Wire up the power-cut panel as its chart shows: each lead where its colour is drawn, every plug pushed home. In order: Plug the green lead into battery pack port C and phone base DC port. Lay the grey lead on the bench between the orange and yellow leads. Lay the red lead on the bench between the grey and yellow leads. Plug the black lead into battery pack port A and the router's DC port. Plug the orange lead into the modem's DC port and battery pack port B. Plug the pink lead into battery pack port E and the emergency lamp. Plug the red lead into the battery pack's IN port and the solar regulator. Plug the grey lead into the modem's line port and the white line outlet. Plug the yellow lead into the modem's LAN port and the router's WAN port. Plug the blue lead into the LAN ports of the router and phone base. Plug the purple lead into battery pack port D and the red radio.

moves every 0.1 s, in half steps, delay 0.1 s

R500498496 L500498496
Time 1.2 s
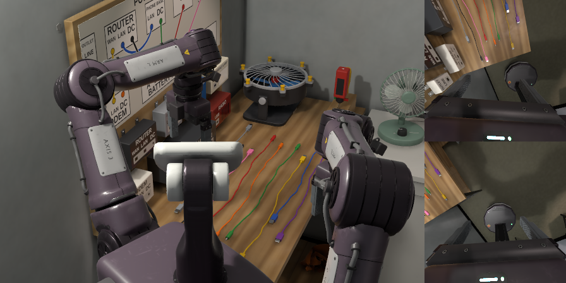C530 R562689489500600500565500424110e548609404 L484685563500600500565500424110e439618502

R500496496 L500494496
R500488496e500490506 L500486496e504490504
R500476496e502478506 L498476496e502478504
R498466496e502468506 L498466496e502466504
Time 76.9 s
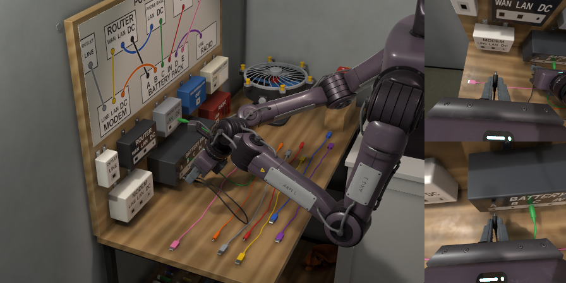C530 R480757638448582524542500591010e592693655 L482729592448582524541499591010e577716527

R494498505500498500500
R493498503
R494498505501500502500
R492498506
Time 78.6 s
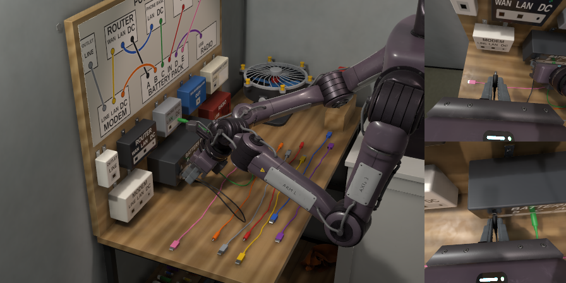C530 R476757640448582524542500591010e589691653 L482729592448582524541499591010e577716527

hold
R505496497
R510492498
R515484495
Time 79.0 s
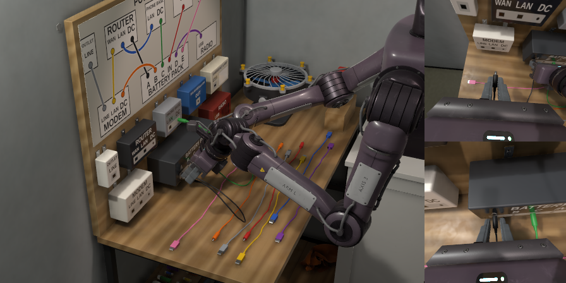C530 R477757639446581524541500591021e589692654 L482729592448582524541499591010e577716527

R529472491
R543462482
R557456476e532516522
R568452471
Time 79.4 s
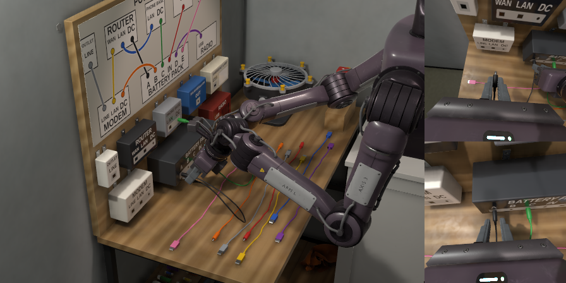C530 R482751637446581524541500591021e594695658 L482729592448582524541499591010e577716527

R574452474 L503498503
R577456486 L504496509
R575466514499502498500 L507490521
R572476541 L511488533
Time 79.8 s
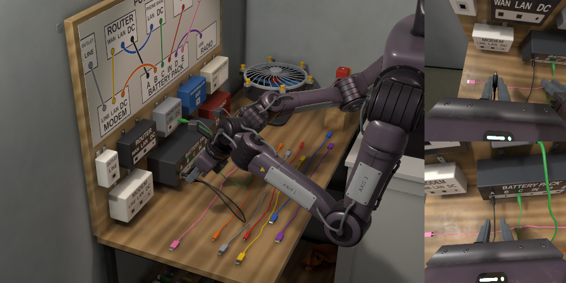C530 R498741632446581524541500591021e605700662 L482729592448582524541499591010e576716527

R569486567 L515486542498502501500
R566492580499500498500 L515484546
R563494579499502498500 L509482549
R554494570499504498500e553514504 L503484549
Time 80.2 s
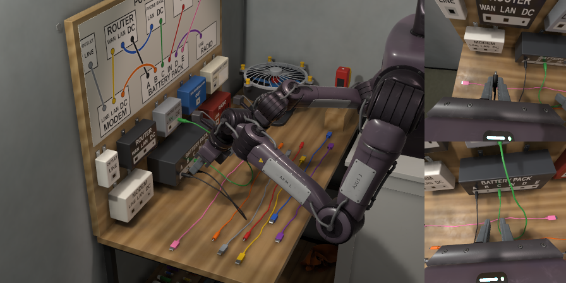C530 R513737645447581524542500591021e621706666 L485726601448582524542500591010e572714528

R540494552499510498500e529508500 L487488552
R526496532501516497500e512504497 L465492554
R511498515502522499500 L448496555
R504500505500526500500 L442498556
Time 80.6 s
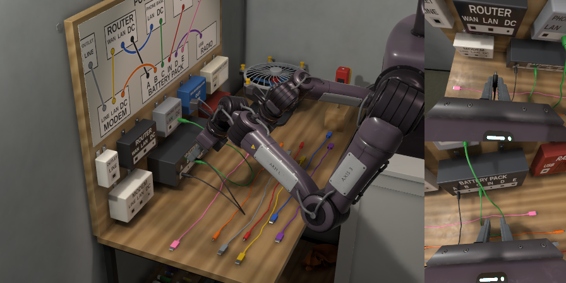C530 R522736657450582527548500588021e630708666 L481724613448582523542500591010e563711534

R503500503500524500500 L443498553
R504498500500522500500 L448496549
R504496500500518500500 L461496536
R504498498502510499500 L477496522
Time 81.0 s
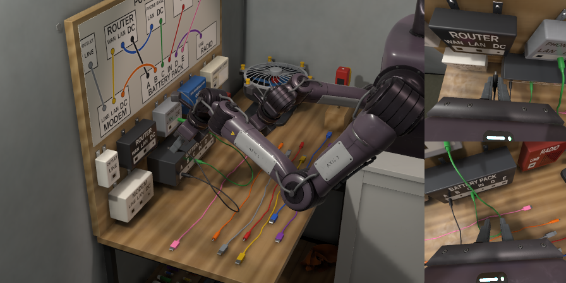C530 R522737658455582536563501578021e628708666 L468724625448582523542500591010e552703545

R504500498502504499500 L491498509
hold
hold
hold
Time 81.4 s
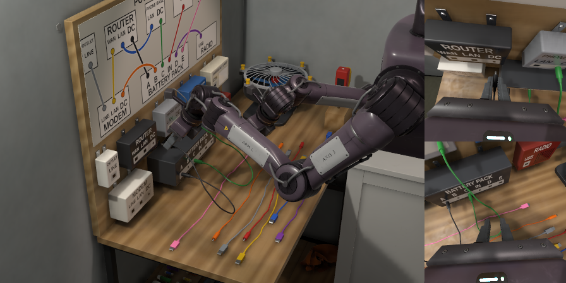C530 R522737658458582538567500574021e627708666 L465724628448582524542500591010e550700547

hold
R501498497 L501500497
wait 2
R501498497
hold
L501498497
L499498498
L495496498
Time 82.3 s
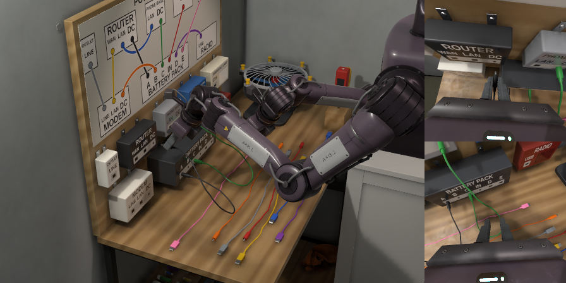C530 R522736658457582538567500575021e627708666 L465724628448582524542500591010e550700547

L493496499
L493496499
L493496499
L491494500
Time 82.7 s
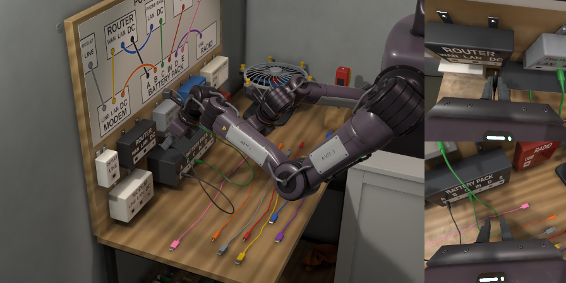C530 R522736658457582538567500575021e627708666 L463724628448582524542500591010e549700548

L492496502
L494498501
L494498501503500501500
L492496502
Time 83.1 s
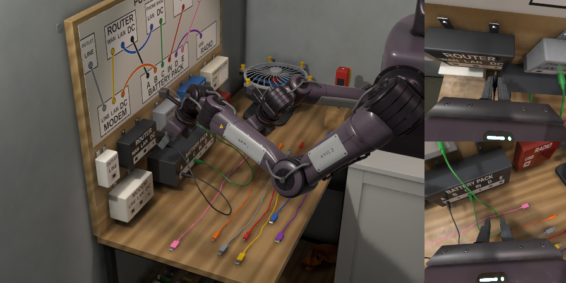C530 R522736658457582538567500575021e627708666 L461723628448582524542500591010e548698549

L492496502
L493498503
L493498503
L492498502501498502500
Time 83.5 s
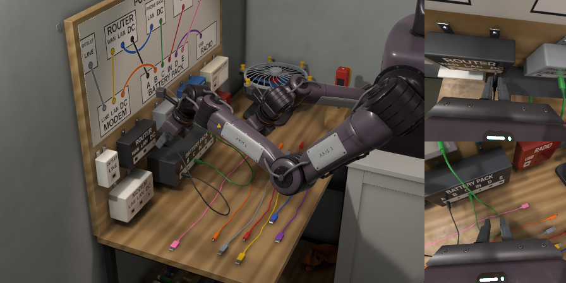C530 R522736657457582538567500575021e627708666 L459723629448582525542499591010e547697550

L488498503
L486498504502500504500
L485498505
L483498506
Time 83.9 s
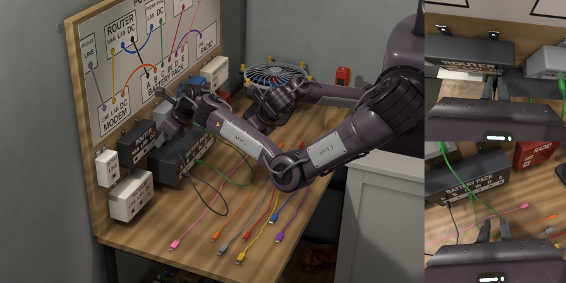C530 R523736657457582538567500575021e627708666 L458723630448582524542500591010e546696551

L483498506
L488496503
hold
hold
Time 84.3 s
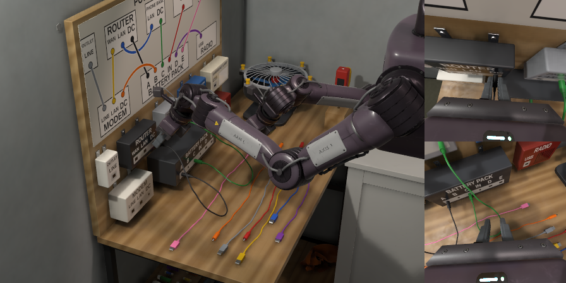C530 R523736657457582538567500575021e627708666 L457723630448582524542500591010e546695552

hold
L496496500
L501496497503500505511
L503496497
hold
